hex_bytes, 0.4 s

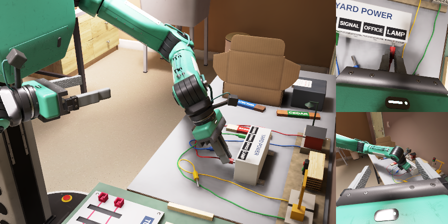R -167 328 697, 77 7 64, 64 -10 -76, 110. L 153 593 810, 48 86 -19, -40 2 -92, 12. Camera 645, 0 49 87, 100 1 0

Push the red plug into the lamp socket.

8027FC7FE7FF8008000008BA7F687C7F58307FEFFF
